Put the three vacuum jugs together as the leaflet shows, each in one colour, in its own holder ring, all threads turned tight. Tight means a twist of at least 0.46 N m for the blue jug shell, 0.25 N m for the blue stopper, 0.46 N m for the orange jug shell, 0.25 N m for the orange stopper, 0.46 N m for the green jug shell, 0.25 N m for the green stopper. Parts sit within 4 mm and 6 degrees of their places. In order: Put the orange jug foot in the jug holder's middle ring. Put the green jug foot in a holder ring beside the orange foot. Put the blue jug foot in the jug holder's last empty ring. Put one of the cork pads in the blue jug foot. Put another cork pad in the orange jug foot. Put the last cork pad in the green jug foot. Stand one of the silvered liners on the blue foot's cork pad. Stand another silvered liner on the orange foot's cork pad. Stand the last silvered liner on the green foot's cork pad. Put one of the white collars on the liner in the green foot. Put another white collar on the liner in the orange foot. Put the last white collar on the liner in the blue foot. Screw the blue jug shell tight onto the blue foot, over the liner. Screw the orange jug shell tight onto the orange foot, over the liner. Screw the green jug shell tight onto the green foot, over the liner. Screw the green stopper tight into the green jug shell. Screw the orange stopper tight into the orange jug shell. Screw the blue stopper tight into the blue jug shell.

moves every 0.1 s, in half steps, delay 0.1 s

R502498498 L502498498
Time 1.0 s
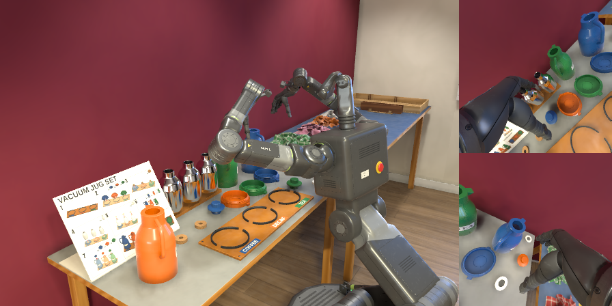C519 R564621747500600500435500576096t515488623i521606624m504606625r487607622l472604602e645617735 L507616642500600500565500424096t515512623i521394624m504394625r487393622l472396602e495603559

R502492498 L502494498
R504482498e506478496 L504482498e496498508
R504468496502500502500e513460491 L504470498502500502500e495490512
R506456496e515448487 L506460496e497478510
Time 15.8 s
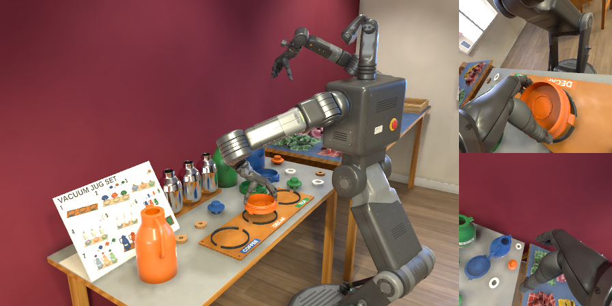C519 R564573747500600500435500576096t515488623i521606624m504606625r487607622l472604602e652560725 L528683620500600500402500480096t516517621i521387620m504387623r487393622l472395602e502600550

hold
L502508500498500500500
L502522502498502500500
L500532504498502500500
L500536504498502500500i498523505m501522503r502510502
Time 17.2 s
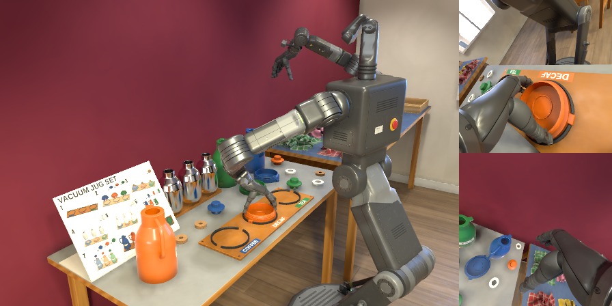C519 R564573747500600500435500576096t515488623i521606624m504606625r487607622l472604602e652560725 L528694620500600499402500481096t516518621i521388620m504388624r487393622l472395602e503607555

Lt499492502i499505502m500506501r501502501
Lt500500499i500499500m500499500r500499500
Lt500501499i500499499m500498499r500499499l500498499
Lt500502499i500499499m500498499r500498499l500497498
Lt500502499i500498498m500498498r500498498l500497498
Lt499505497i500494496m500493495r500493495l500493495
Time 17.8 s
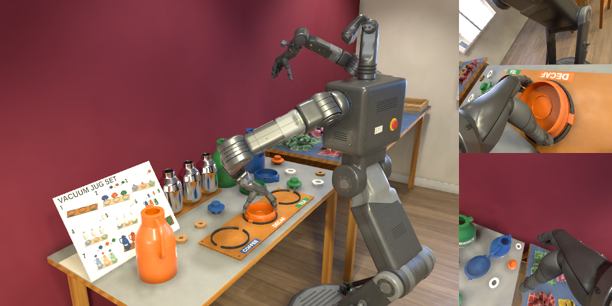C519 R564573747500600500435500576096t515488623i521606624m504606625r487607622l472604602e652560725 L528695620500600499402500481096t516520619i521385618m504386622r487391621l472393601e503607555

Lt503509493i500488490m500489491r501490493l499489490
Lt499507494i500491493m500490491
L502498500t498503497i500496498m500497497r500492495
Li500502502
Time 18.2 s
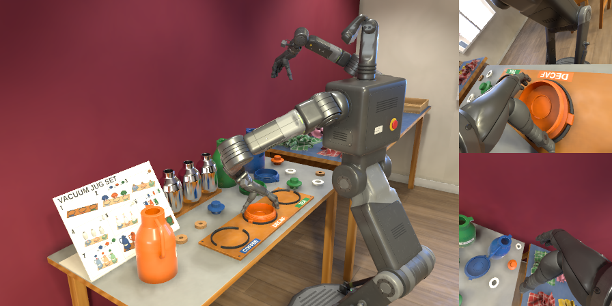C519 R564573747500600500435500576096t515488623i521606624m504606625r487607622l472604602e652560725 L528695620500600499402500481096t518529613i521375610m504376614r488382615l472385594e503607555

Li500504503m500502502
Li500503502r500499499
hold
Li500501501m500501500
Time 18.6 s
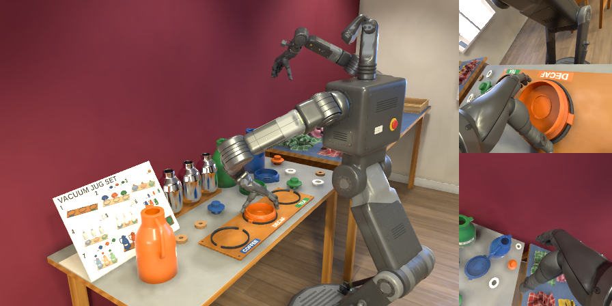C519 R564573747500600500435500576096t515488623i521606624m504606625r487607622l472604602e652560725 L528695620500600499402500481096t515529614i521378613m504377615r487377611l472384593e503607555

hold
L502490500t500502499i500499499m500499499r500498499l499496496
L502474500
L499456510500498500500r500499499e492478500
L500442526500494500500
L498446558500486500500
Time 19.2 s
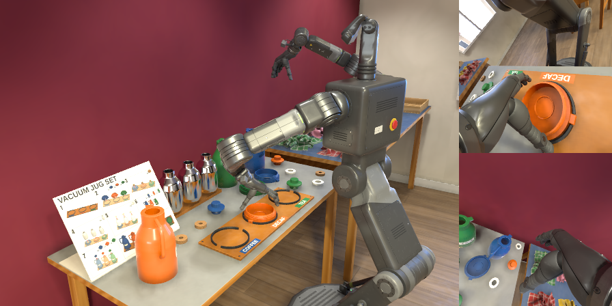C519 R564573747500600500435500576096t515488623i521606624m504606625r487607622l472604602e652560725 L528691621500600499402500481096t515530613i521377613m504376614r487376610l471382591e503605554

L498464592500476500500
L497480616500466500500
L498490622500460500500
L498494624500456502500e501514576
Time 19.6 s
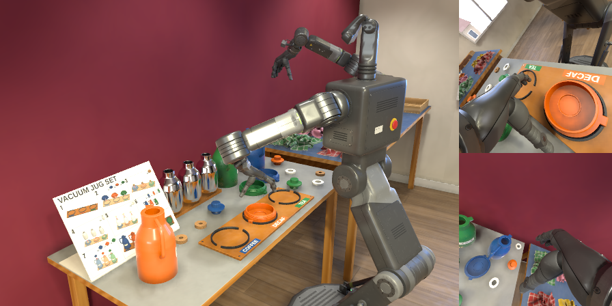C519 R564573747500600500435500576096t515488623i521606624m504606625r487607622l472604602e652560725 L527683638501600499406500465096t515530613i521377612m504376614r487376610l471382591e501605563

L498496622502454502500e503510576
L498496624502454502500
L499498620502456500500
L497496618504460502500
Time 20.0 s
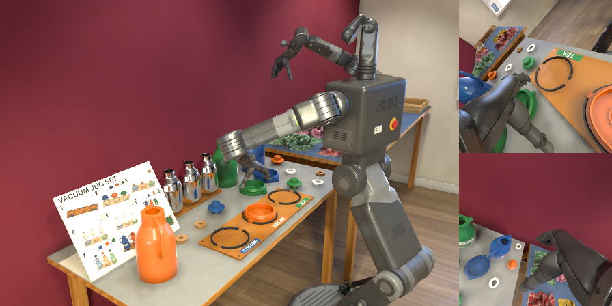C519 R564573747500600500435500576096t515488623i521606624m504606625r487607622l472604602e652560725 L526682664501600498422499438096t515530613i521377612m504376614r487376610l471382591e502608579

L497498606502468502500
L499498586502478502500
L498498560502486502500
L498498534
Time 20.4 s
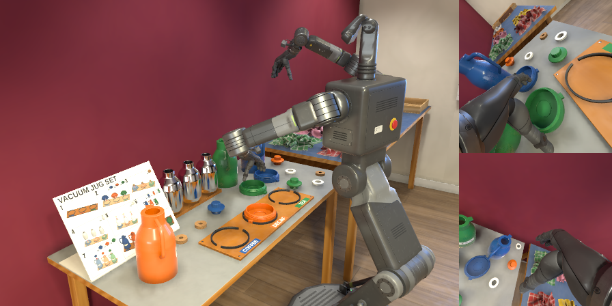C519 R564573747500600500435500576096t515488623i521606624m504606625r487607622l472604602e652560725 L525682686501600499438500421096t515530613i521377612m504376614r487376610l471382591e506611596

L499498512
hold
hold
hold
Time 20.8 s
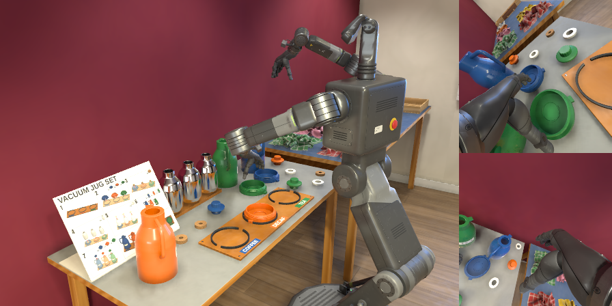C519 R565573747500600500435500576096t515488623i521606624m504606625r487607622l472604602e652560725 L525682691500600499441500419096t515530613i521377612m504376614r487376610l471382591e508611599

hold
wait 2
L500512498
L498526498e508508506
L498540498502498500500
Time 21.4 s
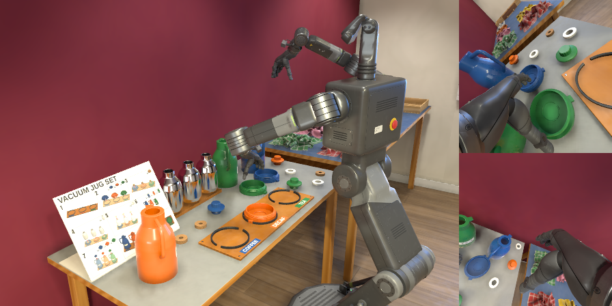C519 R565573747500600500435500576096t515488623i521606624m504606625r487607622l472604602e652560725 L525683691500600500441500419096t515530613i521377612m504376614r487376610l471382591e508611599

L498544498
L498548498
L498544498
L500534498
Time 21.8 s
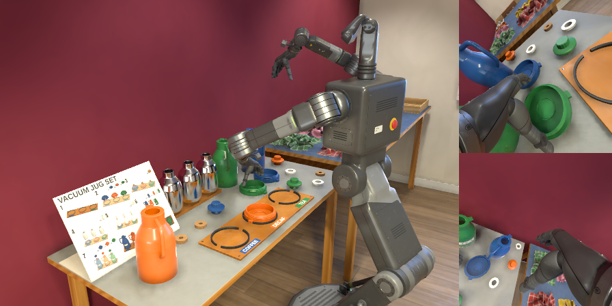C519 R564573747500600500435500576096t515488623i521606624m504606625r487607622l472604602e652560725 L524692690500600500441500419096t515530613i521377612m504376614r487376610l471382591e511616601

L500524498
L500512498
hold
hold
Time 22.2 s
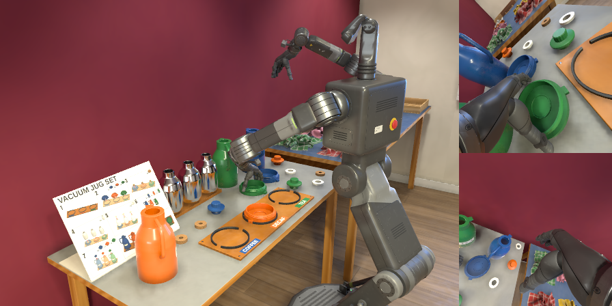C519 R565573747500600500435500576096t515488623i521606624m504606625r487607622l472604602e652560725 L524698690500600500441500419096t515530613i521377612m504376614r487376610l471382591e513619602

hold
Lt500495503i500504504m500505504r500505504l500505505
L500496500
Li500505504m500505504r500505504l500505505
Lt500497501i500507504m500505503r500505504l500505504
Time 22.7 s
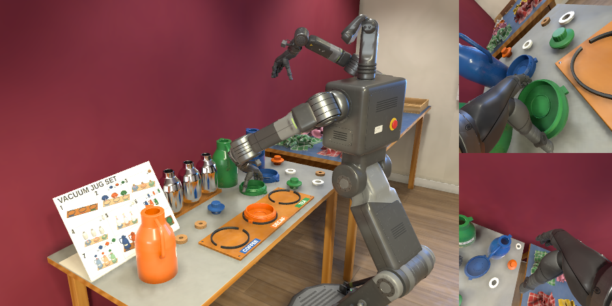C519 R565573747500600500435500576096t515488623i521606624m504606625r487607622l472604602e652560725 L524698690500600500441500419096t515527615i521379615m504380617r487379613l471385595e513619602

Li500507504m500505503r500505503l500505504
Lt500498501i500506503m500506503r500506504l500504503
Lt500497502i500505503m500499500r500506503l500504503
Lt500496503i499500500r500505503l501507504
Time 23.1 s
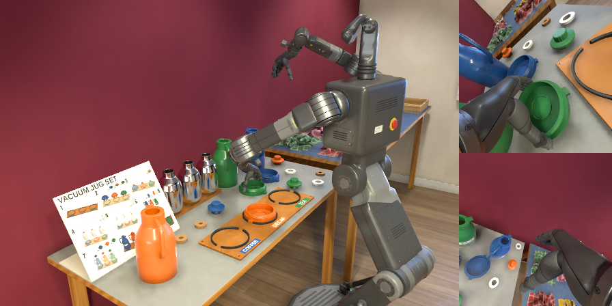C519 R565573747500600500435500576096t515488623i521606624m504606625r487607622l472604602e652560725 L524698691500600500441500419096t515524616i521386619m504385620r487385617l471391599e513619602

Lt500494502i500503501m500502500l500501501
Li500505501m500504501l500499499
Lt501493502i500507503m500505502r500503501l500498499
Li500508503m500505502
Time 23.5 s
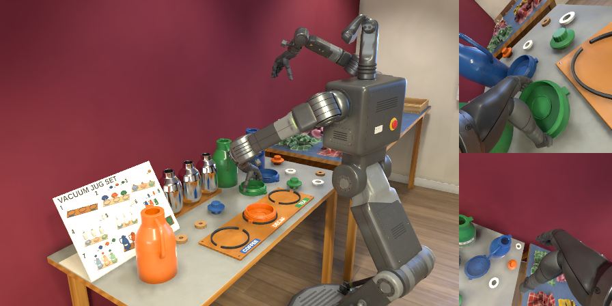C519 R565573747500600500435500576096t515488623i521606624m504606625r487607622l472604602e652560725 L524698690500600500441500419096t515520618i521386619m504385620r487390620l472394601e513619602

Lt500493503i500509504
Lt499492503
Lt498491503i499510504
L502498498
L502498498t499490503i499512504m500505501
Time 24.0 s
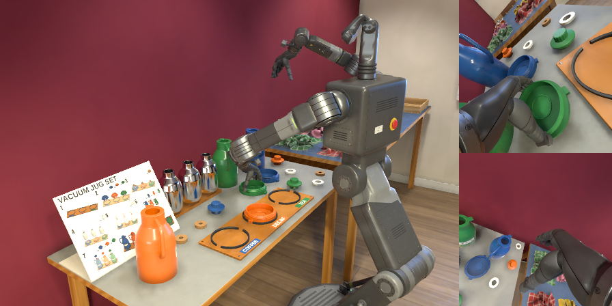C519 R565573747500600500435500576096t515488623i521606624m504606625r487607622l472604602e652560725 L524698690500600501441500419096t515519619i521386620m504386621r487392621l472394601e513619602

L502498498t499489503i499513504
L502496498t499488503i499514505
hold
Lt499487503i499516505m500506502r501503501
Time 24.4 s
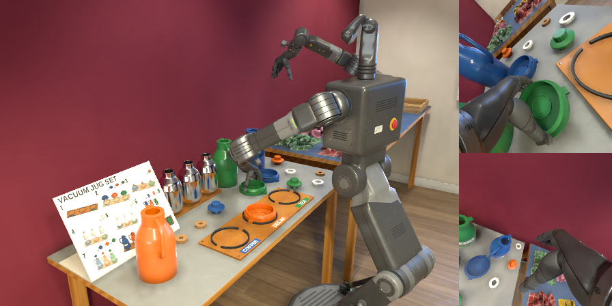C519 R564573747500600500435500576096t515488623i521606624m504606625r487607622l472604602e652560725 L524698690500600500441500419096t515518620i521385620m504387621r487392621l472394601e513619602

L500496498t499486503i499517505
hold
Lt498484504i499518506m501507502r500504501
hold
Lt498482504i499520506m501508502
hold
L502494498t499479504i499520505r501500500
L502484498
L502472498t499477505i499522506m500508502r501504501
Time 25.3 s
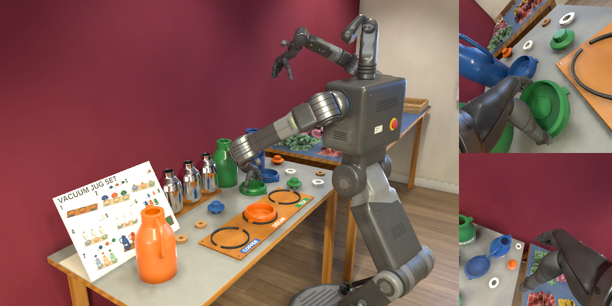C519 R564573747500600500435500576096t515488623i521606624m504606625r487607622l472604602e652560725 L524697690500600500441500419096t515518620i521386620m504387622r487393621l472394601e513619602

L504458494500494500500
L511450489500484500500t499476504i499524506m500510501r500506502e469464476
L525456478500468500500e466462464
L540470468500456500500t499473505i499525507m500510502r500501500e477484454
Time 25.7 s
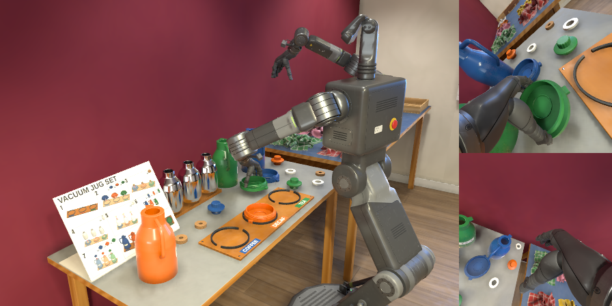C519 R564573747500600500435500576096t515488623i521606624m504606625r487607622l472604602e652560725 L525690689500600500446500416096t515518620i522386620m504387622r488393621l472394601e509614598

L550480465500450498500e495518446
L548486467500446498500t499471505i499526506e509542446
R502498498 L542490467500442500500t499470505i498527506r501506502e519552453
L540492468500438500500e526556464
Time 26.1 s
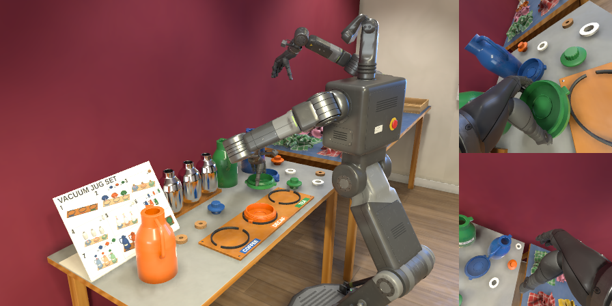C519 R565573747500600500435500576096t515488623i521606624m504606625r487607622l472604602e652559725 L534686683500600500476500403096t515518620i522386620m504387622r487392621l472394601e507616588

L542492471500436500500t499468505i499529506m500511502e534556474
L542494471500436500500t499467505i499529506r501501500
L542494469500438500500
L542496467500436500500t499465505i498530506m500512502
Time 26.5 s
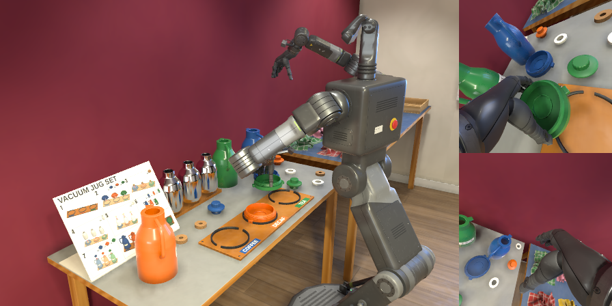C519 R565573747500600500435500576096t515488623i521606624m504606625r487607622l472604602e652559725 L542684677501600500520500402096t515519620i522387620m504388622r488393621l472394601e513627581

L544496467500438502500r501507502
L546496465498440502500
L546496467498446500500t499466504r500501501e555544521
L544498467498454500500e551536519
